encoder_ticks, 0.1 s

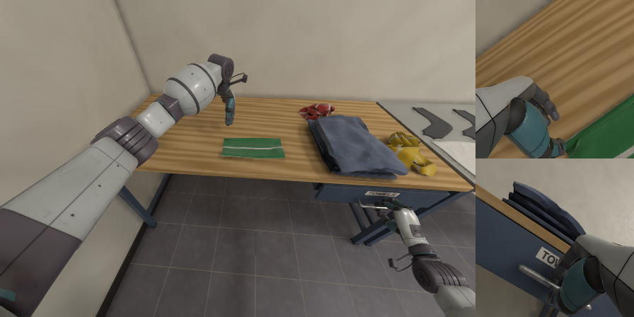R joints 3 43 13 99 35 15 10, 621 -571 696, 82 0 -58, 58 -1 82, 2, tips 21 45 152, 29 67 154, 5 68 154. L joints 104 17 -56 56 54 -93 29, 936 113 887, -43 0 -90, -90 0 43, 35, tips 22 -31 153, 30 -86 154, 6 -86 154. Torso joints 373. Base. Head 5 45. Camera 237 7 1325, 70 6 -71, 9 -100 0
2084,2539,2191,3175,2448,2222,2161,2,21,45,152,29,67,154,5,68,154,3234,2245,1414,2684,2660,992,2381,35,22,-31,153,30,-86,154,6,-86,154,373,0,0,2048,2105,2560

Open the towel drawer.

2046,2533,2211,3193,2447,2238,2163,0,25,71,142,29,50,146,6,60,149,3234,2246,1414,2686,2660,992,2382,36,22,-30,154,30,-86,155,6,-86,154,374,0,0,2048,2105,2560
